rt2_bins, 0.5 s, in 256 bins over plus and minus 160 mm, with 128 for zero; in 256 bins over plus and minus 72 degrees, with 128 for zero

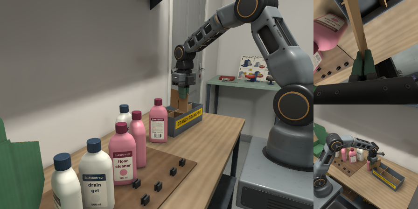R 490 -203 210, 0 1 -100, -47 -88 -1, 2. Base. Camera 132 711 456, 46 -84 -28, -88 -48 0

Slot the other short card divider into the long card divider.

0 150 37 121 128 128 157 255 128 128 128
